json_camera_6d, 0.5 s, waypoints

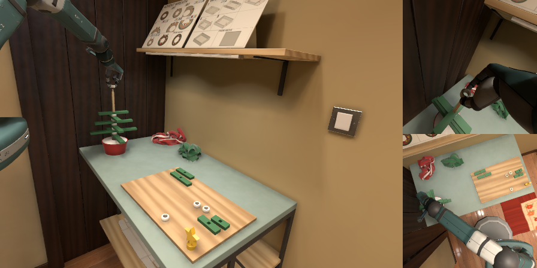R -465 -259 1151, -34 82 46, 57 -21 80, 11, tips 15 28 124, 15 64 126, 6 45 64. Base. Camera 520, 8 -95 -30
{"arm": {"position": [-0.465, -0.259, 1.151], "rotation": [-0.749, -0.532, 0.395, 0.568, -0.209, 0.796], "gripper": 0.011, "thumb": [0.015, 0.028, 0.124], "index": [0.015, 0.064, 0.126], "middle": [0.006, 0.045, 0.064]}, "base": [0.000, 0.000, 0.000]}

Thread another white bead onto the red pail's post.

{"arm": {"position": [-0.474, -0.136, 1.190], "rotation": [-0.758, -0.527, 0.385, 0.563, -0.230, 0.794], "gripper": 0.000, "thumb": [0.016, 0.041, 0.121], "index": [0.017, 0.052, 0.122], "middle": [0.006, 0.044, 0.064]}, "base": [0.000, 0.000, 0.000]}
